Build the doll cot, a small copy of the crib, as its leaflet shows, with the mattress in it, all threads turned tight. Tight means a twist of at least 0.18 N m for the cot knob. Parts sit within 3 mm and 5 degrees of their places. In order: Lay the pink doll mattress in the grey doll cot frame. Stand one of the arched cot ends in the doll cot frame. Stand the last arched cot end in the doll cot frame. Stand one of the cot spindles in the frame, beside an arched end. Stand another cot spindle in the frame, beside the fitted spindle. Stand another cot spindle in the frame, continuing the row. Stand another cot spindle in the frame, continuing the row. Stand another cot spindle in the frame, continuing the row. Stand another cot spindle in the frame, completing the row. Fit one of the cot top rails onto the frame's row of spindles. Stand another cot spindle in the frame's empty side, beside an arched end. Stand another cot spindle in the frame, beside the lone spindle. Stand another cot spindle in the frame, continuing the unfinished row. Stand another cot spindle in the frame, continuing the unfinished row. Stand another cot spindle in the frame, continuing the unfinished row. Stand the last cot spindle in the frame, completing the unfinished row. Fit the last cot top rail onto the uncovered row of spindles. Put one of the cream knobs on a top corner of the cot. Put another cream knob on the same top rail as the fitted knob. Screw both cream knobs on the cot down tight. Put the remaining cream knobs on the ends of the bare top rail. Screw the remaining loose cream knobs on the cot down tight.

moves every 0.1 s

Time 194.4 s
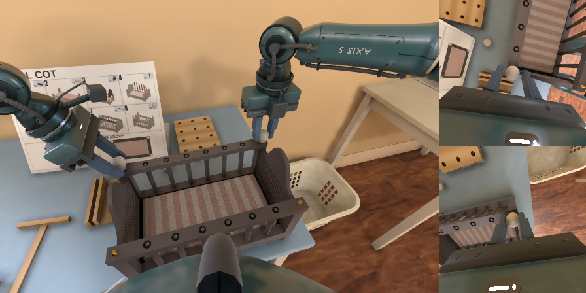C545 R526584342500600500597500526026e590524304 L448585320540591512526501403041e370533263 E500545

L500500501500500501500
L500500501498500505500
L499500500497500510500
L499500500496500514500e511487522
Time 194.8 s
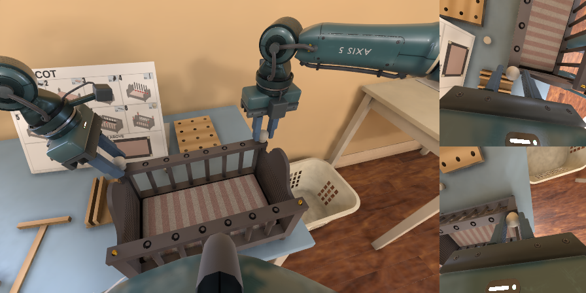C545 R526584342500600500597500526026e590524304 L448585320533594510526501403041e372532266 E500545

L499500500495500515500
L500499500495500515500
L499499500495500515500
L499499500496500514500
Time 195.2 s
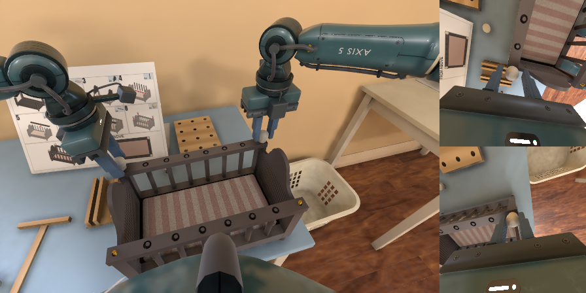C545 R526584342500600500597500526026e590524304 L447585320512599503525500403041e378526277 E500545

L499499500497500512500
L500500500498500508500
hold
hold
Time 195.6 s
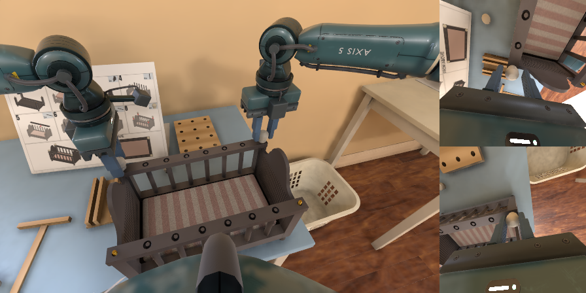C545 R526584342500600500597500526026e590524304 L447585320500600500525500403041e382524282 E500545

L500500500500500500482
hold
hold
hold
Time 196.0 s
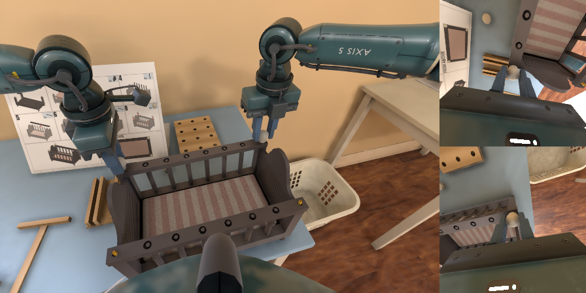C545 R526584342500600500597500526026e590524304 L447585320500600500526501403026e382524282 E500545

hold
hold
R500502501500520500505 L500501499499523500495e500498499
R500502501500541500500e499495499 L500501499499546500500
R501502501500550500500 L500501499499556500500
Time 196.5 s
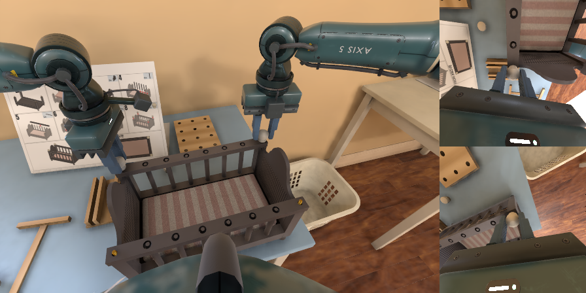C545 R526584342500600499600500498026e590523304 L447584320500600501495501400026e382523282 E500545

R501503501501551500500 L500502499499557500500
R501503500501551500500 L500502499499557500500
R501503500500551500500e499494499 L500502499499558500500
R501503500500551500500 L500502499499558501500
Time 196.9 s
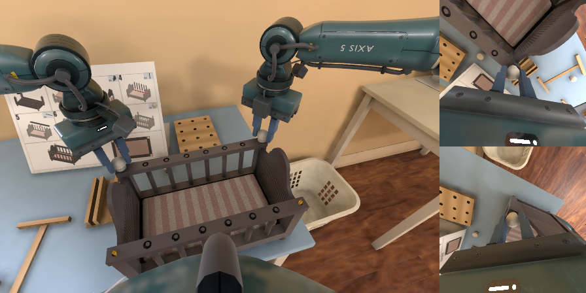C545 R527584342500600500579500439026e590521304 L447585320500600501430501428026e382525282 E500545

R501503500500551500500 L500502499499557501500e499501500
R501503500500551500500 L500502499499557501500
R501503500500551500500 L500502499499557501500
R501503500500551500500e498493499 L500502499499557500500
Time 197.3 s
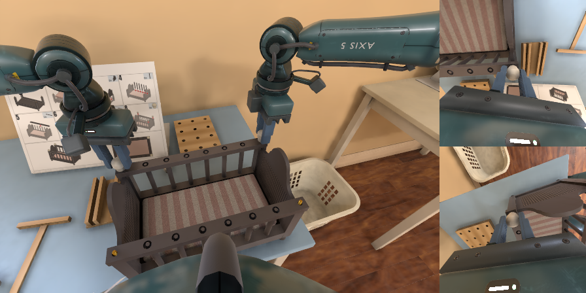C545 R526584342499600500509500400026e589519303 L447585320500600501401500513026e382526282 E500545

R501503500500551500500 L499502499499558500500
R501503500500550500500 L499502499499557500500e499501499
R501503500500550500500 L499502499499557501500
R501503500500551500500 L499502499499557501500
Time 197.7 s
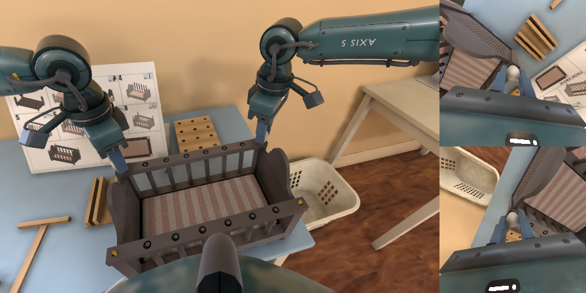C545 R526584342499600500440500420026e588516303 L447585320500600501443500582026e382527282 E500545

R501503500500551500500e496490498 L499502499499557501500
R501503500500551499500 L499502499499557500500
R501503500500551499500 L499502499499557500500e499502499
R501503500500551500500 L499502499499557500500
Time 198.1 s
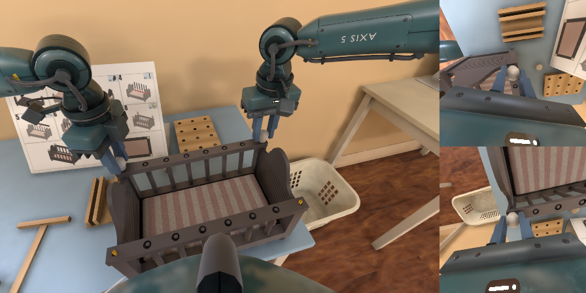C545 R526584342500600500402500481026e587512302 L447585320500600501521499598026e381528282 E500545

R501503500500551500500 L499502499499557501500
R501503501500551500500 L499502499499557501500
R501503501500551500500 L499502499499558501500e499502500
R501503501500551500500 L499502499499558500500
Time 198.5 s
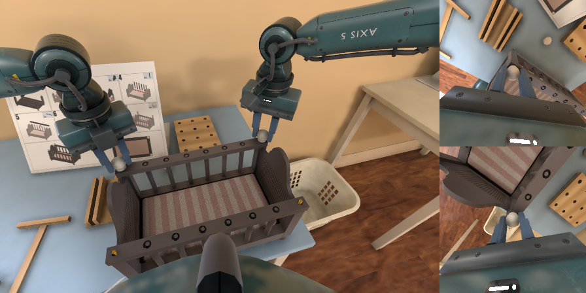C545 R526584342499600500414500552026e585509301 L447585320500600501586499551026e381529283 E500545

R501503501501551500500 L499502499499557501500
R501502501501552499500 L499502499499557501500e501500501
R501502501500551500500 L499502499499557501500
R501502501500551500500e491488497 L499502499499558501500
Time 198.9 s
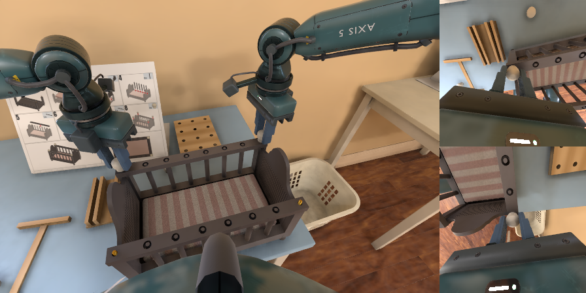C545 R526584342500600500463500593026e583505300 L447585320500600500598500481026e381530282 E500545

R501502502500547500500 L499502499499553501500
R501502502500531500500 L500502499499535500500
hold
hold
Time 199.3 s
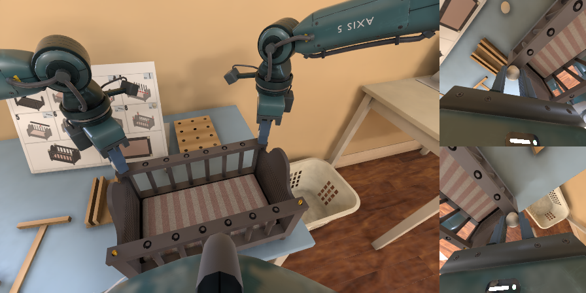C545 R526584342500600500515500599026e580502300 L447585320500600500570500429026e381531283 E500545

R501502502501501500500
hold
hold
R501502502500499500510 L500502499500500500510
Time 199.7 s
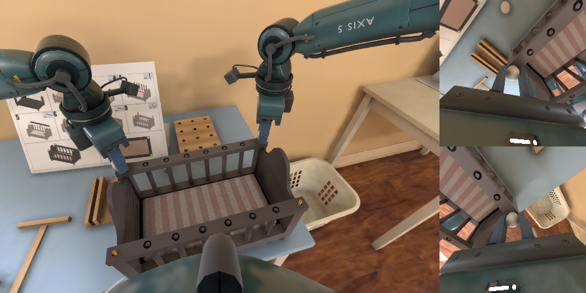C545 R526584342500600500516500599026e580502300 L447585320500600500570500429026e381531283 E500545

R501502502500495500509 L500502499500496500509
R500501500500478499500 L500502500499478500500
R500500499500459499500 L500500500500458500500e500497500
R500500500500449500500 L500500500500449500500
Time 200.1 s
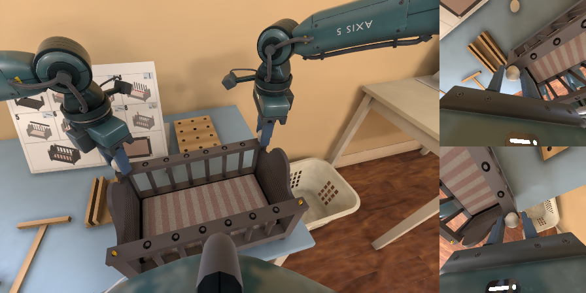C545 R526585342501600500485500599035e582504300 L447585319500600500588500453035e381531283 E500545

R500500500500448500500 L500499500500447500500
R500500500500447500500 L500500500500447500500e499497499
R500500500499447500500 L500500500500447500500
R499500500499448500500 L500500500500448500500
